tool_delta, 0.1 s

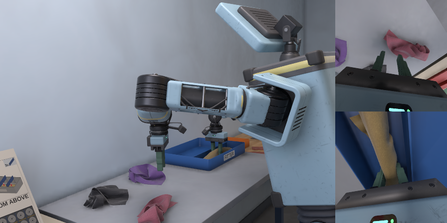R 239 503 1858, 0 100 0, -80 0 60, 28. L -42 381 1280, 0 100 1, -16 1 -99, 34. Base. Camera 534, -1 14 99, 100 5 0

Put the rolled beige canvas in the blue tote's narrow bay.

R500499502500500500494 L500500500 B500500500
